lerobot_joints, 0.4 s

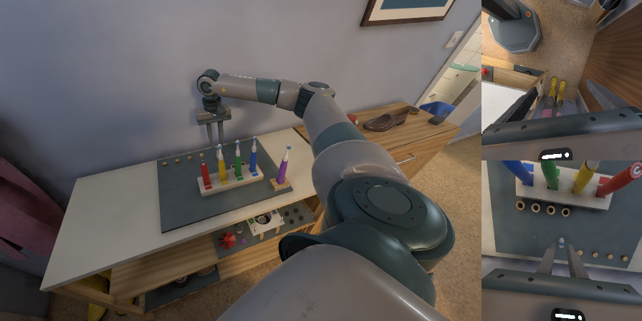R joints 79 56 -77 92 -96 94 -121, 630 -413 96, 0 0 -100, 41 91 0, 29. L joints -17 118 17 113 115 -78 29, 470 479 257, 0 0 -100, 0 100 0, 128. Torso joints 704. Base. Head -44 44. Camera 114 -57 593, 51 -50 -70, -70 -72 0
{"right_j1.pos": 79.2, "right_j2.pos": 56.3, "right_j3.pos": -77.3, "right_j4.pos": 91.8, "right_j5.pos": -96.0, "right_j6.pos": 93.5, "right_j7.pos": -121.4, "right_grip.pos": 23, "left_j1.pos": -16.7, "left_j2.pos": 118.3, "left_j3.pos": 16.7, "left_j4.pos": 112.9, "left_j5.pos": 114.5, "left_j6.pos": -77.9, "left_j7.pos": 28.6, "left_grip.pos": 100, "t1.pos": 704.5, "forward.pos": 0.0, "left.pos": 0.0, "turn_left.pos": 0.0, "pan.pos": -44.1, "tilt.pos": 44.1}

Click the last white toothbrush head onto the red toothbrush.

{"right_j1.pos": 75.0, "right_j2.pos": 55.8, "right_j3.pos": -80.1, "right_j4.pos": 90.6, "right_j5.pos": -98.5, "right_j6.pos": 87.3, "right_j7.pos": -122.3, "right_grip.pos": 23, "left_j1.pos": -16.6, "left_j2.pos": 118.3, "left_j3.pos": 16.6, "left_j4.pos": 112.9, "left_j5.pos": 114.5, "left_j6.pos": -77.9, "left_j7.pos": 28.6, "left_grip.pos": 100, "t1.pos": 704.6, "forward.pos": 0.0, "left.pos": -0.1, "turn_left.pos": 0.0, "pan.pos": -44.1, "tilt.pos": 44.1}
